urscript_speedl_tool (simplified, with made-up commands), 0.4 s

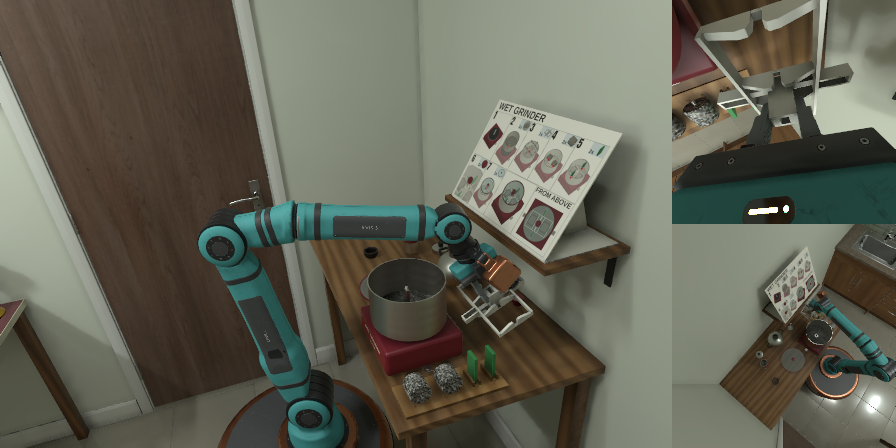R 312 705 919, 43 90 -10, 88 -39 27, 32. Camera 926, -5 45 89, 99 12 0

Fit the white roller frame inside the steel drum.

speedl(in_tool([0.043, -0.066, -0.218, 0.41, -0.30, -0.22]), a=5)
rq_move(205)
